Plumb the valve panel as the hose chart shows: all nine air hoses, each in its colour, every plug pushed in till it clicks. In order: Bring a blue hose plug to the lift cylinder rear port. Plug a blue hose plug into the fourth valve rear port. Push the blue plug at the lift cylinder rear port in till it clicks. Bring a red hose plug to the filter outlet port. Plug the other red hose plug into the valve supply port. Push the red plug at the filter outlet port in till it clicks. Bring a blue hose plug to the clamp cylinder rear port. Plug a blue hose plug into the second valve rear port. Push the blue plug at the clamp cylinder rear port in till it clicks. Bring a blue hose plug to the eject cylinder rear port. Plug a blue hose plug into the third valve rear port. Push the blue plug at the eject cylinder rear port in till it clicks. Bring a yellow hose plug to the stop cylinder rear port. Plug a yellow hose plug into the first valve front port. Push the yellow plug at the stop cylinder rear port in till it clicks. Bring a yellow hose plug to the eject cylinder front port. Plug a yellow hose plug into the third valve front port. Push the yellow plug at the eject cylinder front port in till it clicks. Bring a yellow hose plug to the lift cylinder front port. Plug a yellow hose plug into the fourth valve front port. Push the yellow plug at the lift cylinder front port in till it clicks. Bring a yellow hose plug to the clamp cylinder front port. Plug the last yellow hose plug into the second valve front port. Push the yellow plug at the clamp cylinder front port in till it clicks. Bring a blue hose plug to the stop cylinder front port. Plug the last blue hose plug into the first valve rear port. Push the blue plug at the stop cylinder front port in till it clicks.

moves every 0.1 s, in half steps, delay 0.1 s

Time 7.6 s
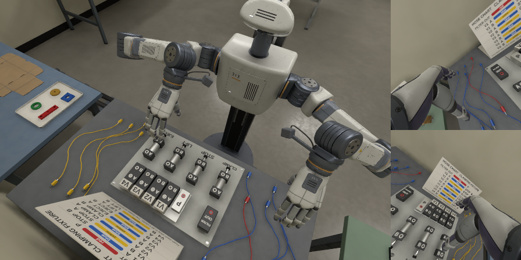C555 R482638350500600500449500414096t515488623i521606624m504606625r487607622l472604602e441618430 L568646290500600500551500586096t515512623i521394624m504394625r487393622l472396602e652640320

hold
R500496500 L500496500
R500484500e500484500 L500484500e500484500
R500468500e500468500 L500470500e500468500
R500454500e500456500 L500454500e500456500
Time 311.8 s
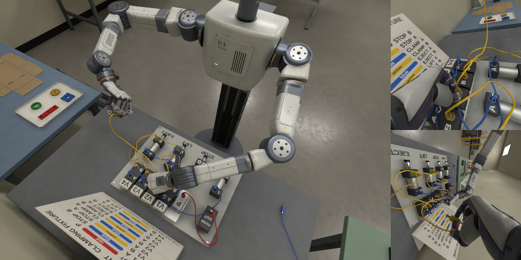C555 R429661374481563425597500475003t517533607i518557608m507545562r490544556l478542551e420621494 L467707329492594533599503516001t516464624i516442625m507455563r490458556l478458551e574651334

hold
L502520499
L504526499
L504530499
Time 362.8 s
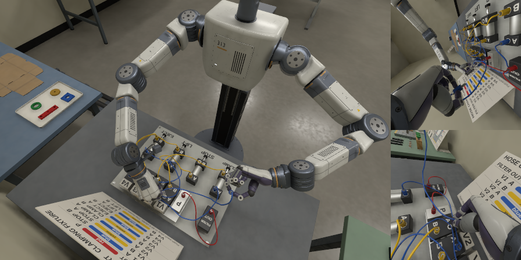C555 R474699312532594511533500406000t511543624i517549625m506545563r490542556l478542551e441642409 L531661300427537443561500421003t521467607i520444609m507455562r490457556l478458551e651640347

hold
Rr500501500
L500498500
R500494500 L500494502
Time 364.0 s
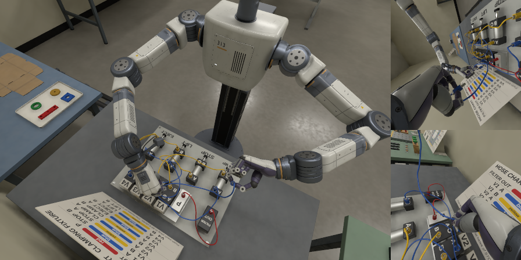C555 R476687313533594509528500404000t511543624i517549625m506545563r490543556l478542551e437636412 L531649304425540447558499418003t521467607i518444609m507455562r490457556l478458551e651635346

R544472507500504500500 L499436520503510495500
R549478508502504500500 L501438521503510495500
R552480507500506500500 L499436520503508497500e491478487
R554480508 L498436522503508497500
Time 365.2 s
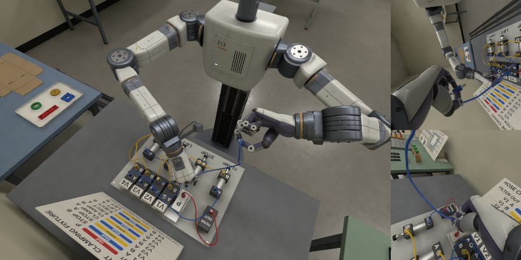C555 R506674318534594506519500402000t511543624i517549625m506545563r490543556l478542551e438624407 L531610318422551463542499409003t520467607i518444609m507455562r490457556l478458551e641624336

R553482509 L499438520503508495500e468468479
R553482509500504500500e519484480 L499440520501508494500e471470482
R554480508500504500500e522480479 L499444518503508497500
R548480506500504500500e519478482 L498450514503506497500
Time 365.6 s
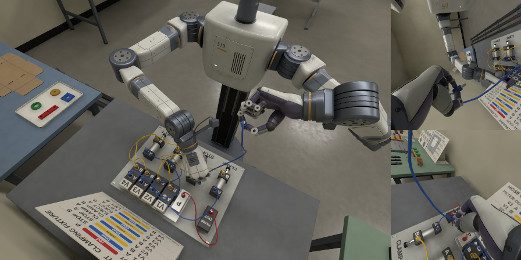C555 R517670320534594505515500401000t511543624i517549625m506545563r490543556l478542551e442621403 L530597323423555469537499407003t520467607i518444609m507455562r490457556l478458551e635618332

R540488506 L501464513501504496500
R528490503500502500500 L499474510500504498500
R518492503500502500500 L499482506
R510498502
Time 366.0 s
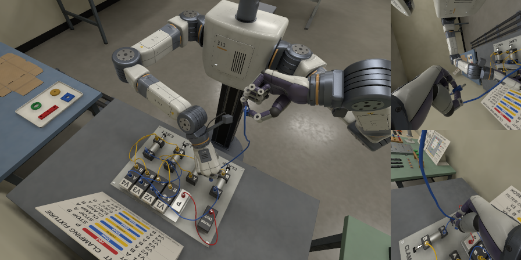C555 R526667321534594504513500401000t511543624i517549625m506545563r490543556l478542551e445618400 L530589325423557472534500406003t520467607i518444609m507455562r490457556l478458551e630614330

hold
L500500500
hold
Lt498495496i502510495
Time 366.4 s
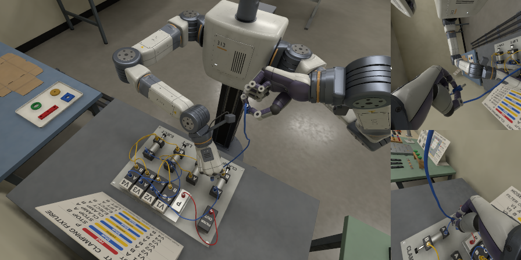C555 R527666321534594504513500401000t511543624i517549625m506545563r490543556l478542551e446618400 L530588326422557473533500406003t520467607i518444609m507455562r490457556l478458551e630614330

Rt508531485i506471483
Rt507518492i503483491m500500503r500499502l500500501
Rt505495499i499507499m500500506r500498506l501499503
Rt505481500i498524501m500499510l501498505
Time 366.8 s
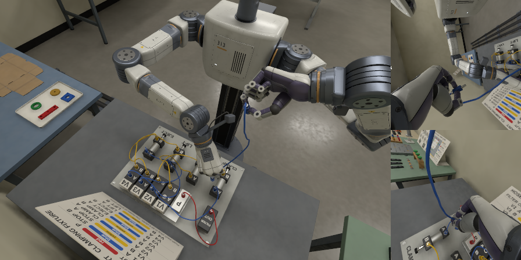C555 R527666321534594504513500401000t510543624i517549625m506545564r490543557l478542551e446618400 L530588326422557473533500406003t519467607i518444609m507455562r490457556l478458551e630614330

Rt503480501i498520501
Ri499514501m500499504r500500502
Rt500494500m500500502r500500502l500500502
Rr500500502
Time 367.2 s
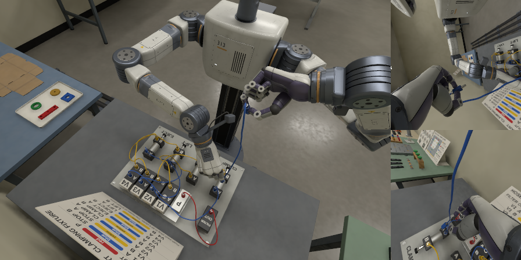C555 R527666321534594504513500401018t515524625i515570626m507543573r490541562l479540556e446618400 L530588326422557473533500406003t519467607i518444609m507455562r490457556l478458551e630614330

Rr500500502l500500502
hold
Rr500499501
Rr500499501l501500501
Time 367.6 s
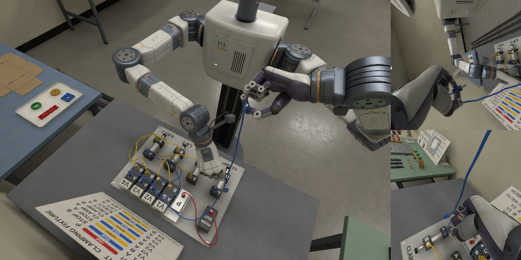C555 R527666321534594504513500401020t515522624i515571626m507544574r490541565l478540558e446618400 L530588326422557473533500406003t519467607i518444609m507455562r490457556l478458551e630614330

hold
hold
L500498500
L500496500
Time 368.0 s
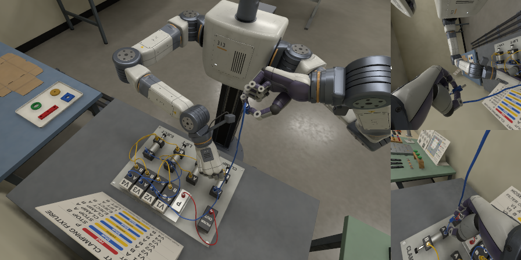C555 R527666321534594504513500401020t515522624i515571626m507544574r490540566l479540559e446618400 L530588326422557473533500406003t519467607i518444609m507455562r490457556l478458551e630614330

L500490500
R494500499 L500484500
R488500499 L500478500
R478500498 L500472500
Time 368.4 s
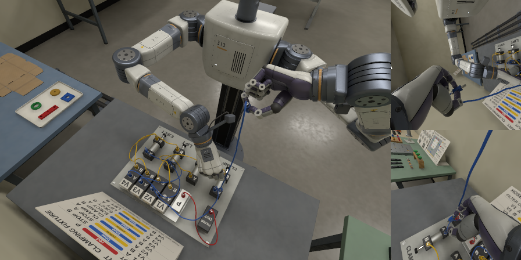C555 R527666321534594504513500401020t515522624i515571626m507544574r490540566l479540559e446618400 L530586326422557473533500406003t519467607i518444609m507455562r490457556l478458551e629613329

R469500498 L500468502
R458502502500502500500 L500466502
R450504508500504500500 L500466500
R448508518500508500500 L500466500e490474499
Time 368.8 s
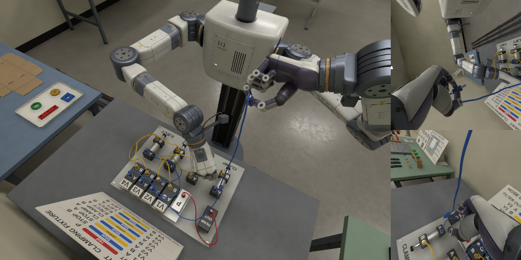C555 R521666320534594504512500401020t515522624i515571626m507544574r490540566l479540559e443618403 L530580326422557473533500406003t519467607i518444609m507455562r490457556l478458551e626610328

R447510524500510500500e463498538 L500468502e490472499
R447512530500510500500e464496543 L500470502e490478499
R447512532500512500500 L500476500e484486496
R453514529500510500500 L500484498t498496495i502510494e488494497
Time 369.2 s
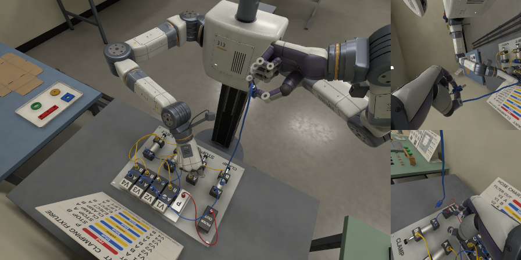C555 R510668325534594502506500400020t515522624i515571626m507544574r490540566l479540559e435618410 L530573326422557473533500406003t519467607i518444609m507455562r490457556l478458551e623605328

R459510525502508500500 L500490498e492494498
R471506517502506500500 L500494500e496496499
R482504512500504500500 Le498498500
R492502506
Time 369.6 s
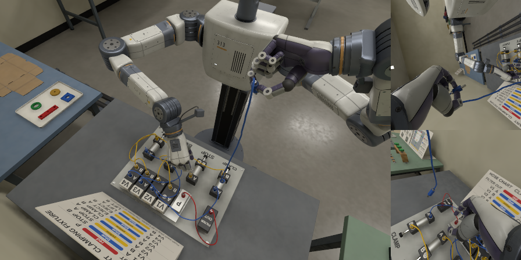C555 R501670330534594500500500400020t515522624i515571626m507544574r490540566l479540559e430619417 L530571326423557473533500406003t518467606i518444609m507455562r490457556l478458551e622604328

hold
hold
hold
R493500502 L500500500500504498500
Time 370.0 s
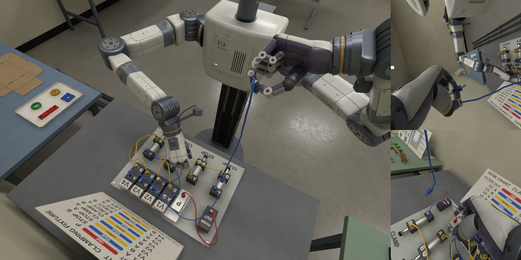C555 R500671331534594500499500400020t515522624i515571626m507544574r490540566l479540559e429619418 L530571326422557473533500406003t518467606i518444609m507455562r490457556l478458551e622604328

R485500509 L498500501500508500500
R473500516 L495500503500514500500
R466500520 L493502504500520500500
R461500523 L491502504500528500500
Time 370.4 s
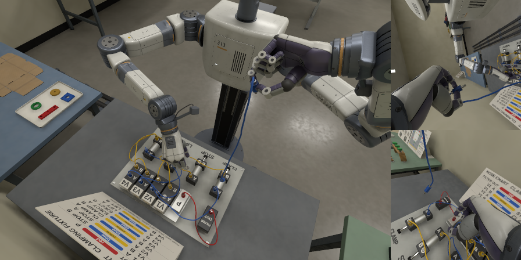C555 R497671332534594499499500400020t515522624i515571626m507544574r490540566l479540559e427619421 L530571326421557477528500404003t518467606i518444609m507455562r490457556l478458551e620604327

R461502523 L489504503500534500500
R469502517 L488504505500536500500e455492491
R479500511 L486502505500536498500
L488502505500536500500
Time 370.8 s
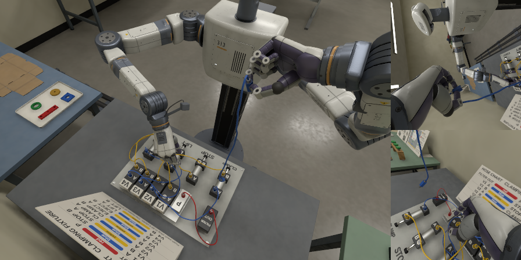C555 R489671337534594499499500400020t515522624i515571626m507544574r490540566l479540559e423619428 L527572328418557497503500400003t518467606i518444609m507455562r490457556l478458551e612604325

R497500503 L488504505500534500500
L488504505500530500500
R500500500 L491502504500524498500
L493500502499518498500
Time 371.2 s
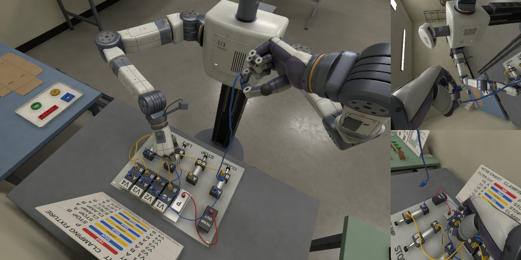C555 R489671338534594500499500400020t515522624i515571626m507544574r490540566l479540559e423619429 L525572330419557517480500402003t518467606i518444609m507455562r490457556l478458551e602603324

L497500503498512500500
L500500502
L500500500
hold
